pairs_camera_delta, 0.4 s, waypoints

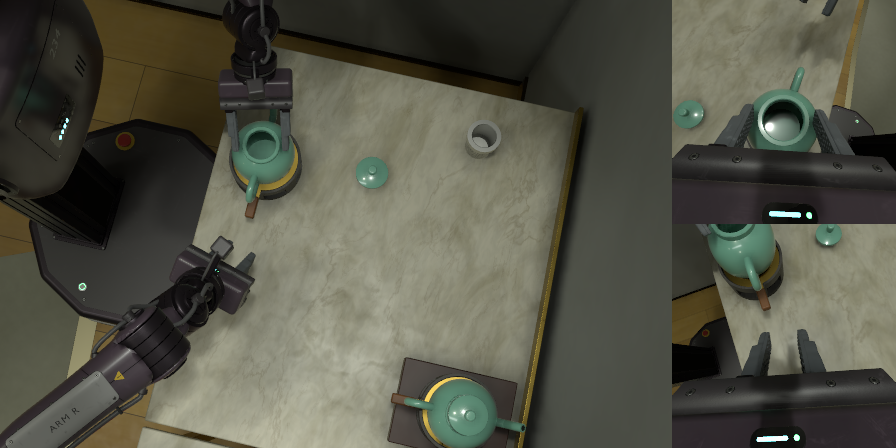R -155 48 1272, 28 -35 89, 88 47 -9, 30. L -122 -132 1302, 1 78 62, -100 2 -1, 69. Base. Camera 1393, 1 -20 -98

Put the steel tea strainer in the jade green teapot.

R: position x=+0 y=+0 z=+0 | L: position x=+2 y=-2 z=-6 rotation rx=+0.0 ry=-0.2 rz=-0.5 grip=+15 | base forward=+0 left=+0 turn_left=+0.0
